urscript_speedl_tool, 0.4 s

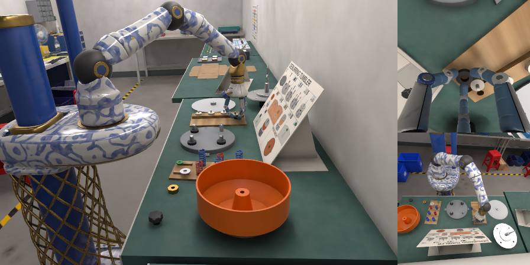R 146 469 1230, 0 100 -1, -29 1 96, 28, tips 0 -21 146, 20 11 146, -19 11 146. Base. Camera 506, -2 40 91, 100 6 0

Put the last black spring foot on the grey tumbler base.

speedl(in_tool([0.122, -0.101, -0.100, 0.00, -0.01, 0.00]), a=5)
rq_move(233)
set_thumb([0.000, -0.003, 0.002])
set_index([0.005, 0.003, 0.001])
set_middle([-0.003, 0.000, -0.001])
set_base([0.000, 0.000, 0.000])
